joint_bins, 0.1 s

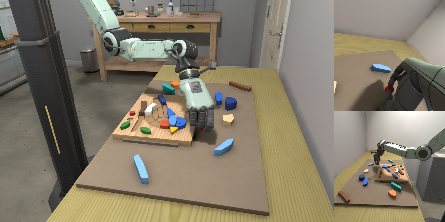R joints 45 33 65 -24 -67 40, 540 -554 54, 1 -4 -100, 14 -99 4, 7, tips 22 37 128, 24 72 131, 8 53 77, -13 51 69. Torso joints 730. Base. Camera 390 -1269 509, 5 88 -47, 100 -7 -4

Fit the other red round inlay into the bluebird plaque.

131 118 146 135 124 115 0 128 128 128 128 128 128 128 128 128 128 128 128 128 128 128 128
